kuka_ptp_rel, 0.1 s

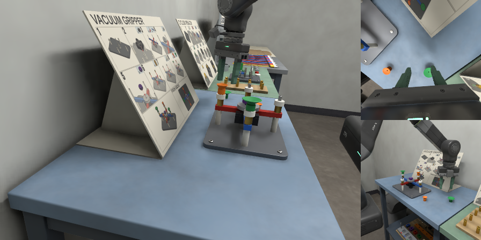R joints 14 41 86 4 52 -74, 535 -172 81, 3 5 -100, 84 -54 0, 51. Torso joints 469. Camera 426 703 257, 27 -89 -36, -95 -31 5

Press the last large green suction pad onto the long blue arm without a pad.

PTP_REL {A1 0.76, A2 1.17, A3 -0.71, A4 -1.07, A5 -0.20, A6 -0.21}
